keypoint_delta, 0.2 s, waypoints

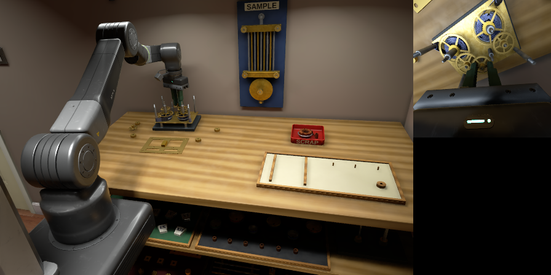R -167 500 1278, 0 100 0, -80 0 60, 20. Base. Camera 592, -4 47 88, 100 8 0

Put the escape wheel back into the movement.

R500492500
